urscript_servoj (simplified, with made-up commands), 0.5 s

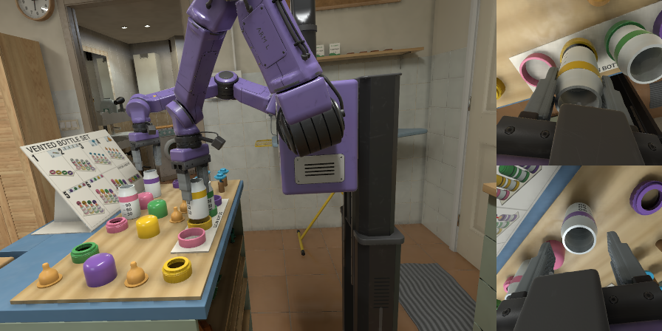R joints 119 27 52 71 95 93 -140, 609 -205 134, 0 0 -100, -58 -81 0, 70. L joints 163 4 33 128 -7 -48 29, 355 84 113, 0 0 -100, -49 -87 0, 54. Torso joints 730. Base. Camera 137 784 344, 10 -97 -23, -99 -8 -8
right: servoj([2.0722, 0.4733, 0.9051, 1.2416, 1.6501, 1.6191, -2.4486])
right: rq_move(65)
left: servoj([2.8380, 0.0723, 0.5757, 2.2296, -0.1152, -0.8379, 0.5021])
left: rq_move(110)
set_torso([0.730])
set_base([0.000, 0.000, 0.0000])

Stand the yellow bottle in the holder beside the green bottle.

right: servoj([2.0072, 0.4818, 0.9063, 1.2606, 1.6385, 1.5388, -2.3971])
left: servoj([2.8042, 0.0487, 0.5657, 2.2366, -0.1444, -0.7811, 0.4866])
left: rq_move(137)
